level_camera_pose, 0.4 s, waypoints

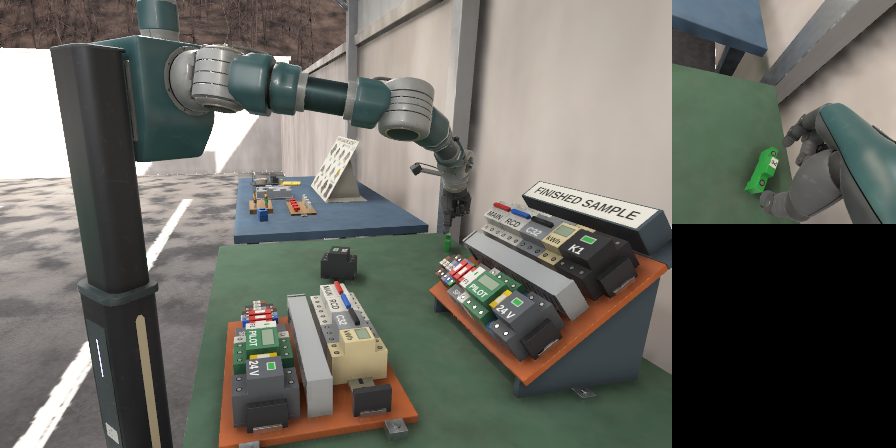R 324 315 1135, 0 100 -1, 36 1 93, 36, tips 15 11 124, 15 82 125, 6 43 74, -10 40 66, -21 40 59. Base. Camera 390, 0 27 96, 100 0 0
R581579534500600499536501593036t500500500i500500500m500500500r500500500l500500500 B500500500

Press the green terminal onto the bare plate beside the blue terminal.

R582579535501600500537500593036i500500501r500500499
